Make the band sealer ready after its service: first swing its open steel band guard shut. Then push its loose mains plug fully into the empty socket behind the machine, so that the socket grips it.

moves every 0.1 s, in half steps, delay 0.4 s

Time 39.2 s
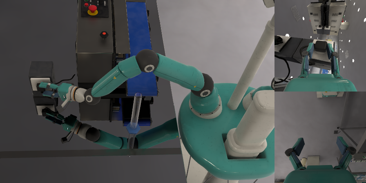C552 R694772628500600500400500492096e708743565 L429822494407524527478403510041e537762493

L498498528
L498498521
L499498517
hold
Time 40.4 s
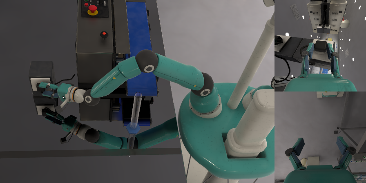C552 R694773630500600500400500492096e708743565 L429822494408524531479403510041e536763492

hold
L500498494499498498519
L503498495
L517494488
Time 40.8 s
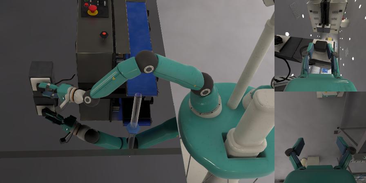C552 R694773630500600500400500492096e708743565 L429822494408524531479403510041e536763491

L536486482500498500523
L550470480500500500500
L555458481499500498518
L547438483
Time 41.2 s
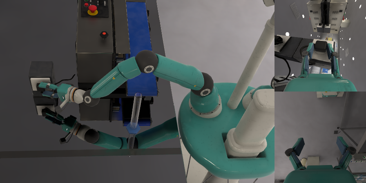C552 R693773630500600500400500492096e708743565 L431822493408524531478403510051e537762491

L540424487500500500511
L529432493
L517454495
L508476498
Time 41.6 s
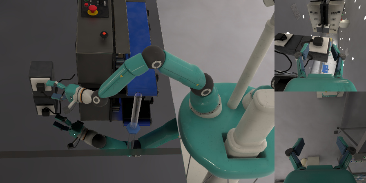C552 R693773630500600500400500492096e708743565 L440814489408524530478403511075e545752491

hold
hold
hold
hold
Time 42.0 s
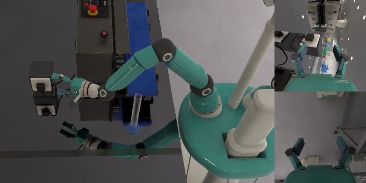C552 R694773630500600500400500492096e708743565 L445803488408524530478403511080e551746493

hold
hold
hold
hold
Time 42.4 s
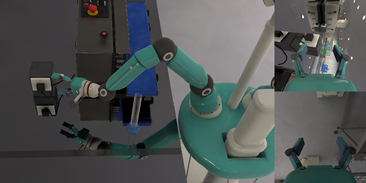C552 R694773630500600500400500492096e708743565 L445803488408524530478403511080e551746493

hold
hold
hold
hold
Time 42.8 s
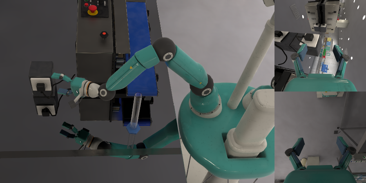C552 R694773630500600500400500492096e708743565 L445803488408524531478403511080e551746493

hold
hold
hold
hold
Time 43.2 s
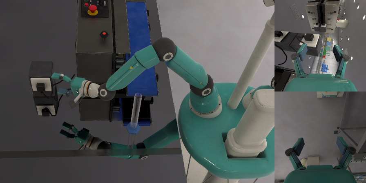C552 R694773630500600500400500492096e708743565 L445803488408524531478403511080e551746493

hold
hold
hold
hold
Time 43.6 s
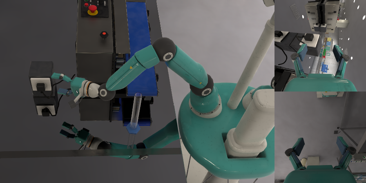C552 R694773630500600500400500492096e708743565 L445803488408524530478403511080e551746493

done
